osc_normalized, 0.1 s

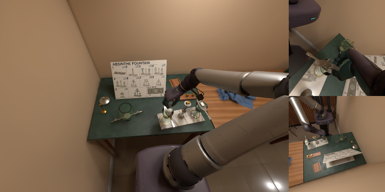R 388 -40 196, 0 -1 -100, -14 99 -1, 14, tips 16 30 124, 24 60 126, 6 59 125, -10 41 59, -22 40 54. Base. Camera 15 147 795, 61 -5 -79, -8 -100 0

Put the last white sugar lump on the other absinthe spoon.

[-0.011, 0.008, -0.030, 0.000, 0.000, 0.000, 0.99, 0.000, 0.000, 0.000, 0.000, 0.000, 0.000, 0.000, 0.000, 0.000, 0.000, 0.000, 0.000, 0.000, 0.000, 0.000, 0.000, 0.000, 0.000]
